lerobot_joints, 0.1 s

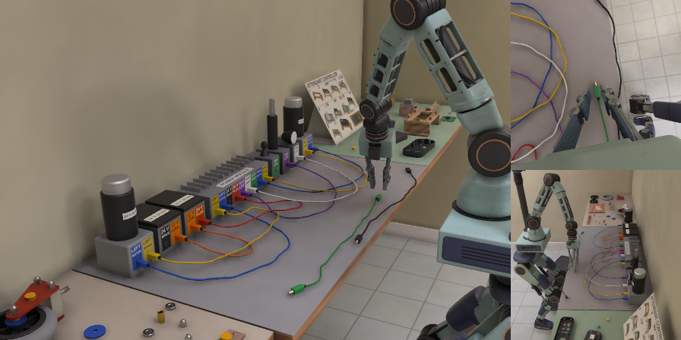R joints -12 26 -42 130 -4 17 61, 370 -260 62, 5 -38 -93, -99 -13 0, 25. Torso joints 308. Base. Camera -121 1290 661, 49 -81 -33, -86 -50 -3
{"j1.pos": -11.6, "j2.pos": 26.1, "j3.pos": -42.0, "j4.pos": 130.1, "j5.pos": -4.4, "j6.pos": 17.2, "j7.pos": 61.4, "grip.pos": 18, "t1.pos": 307.7, "forward.pos": 0.0, "left.pos": 0.0, "turn_left.pos": 0.0}

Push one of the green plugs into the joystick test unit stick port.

{"j1.pos": -9.8, "j2.pos": 30.3, "j3.pos": -39.3, "j4.pos": 130.0, "j5.pos": -2.0, "j6.pos": 14.1, "j7.pos": 62.4, "grip.pos": 18, "t1.pos": 307.8, "forward.pos": 0.1, "left.pos": -0.2, "turn_left.pos": 0.0}
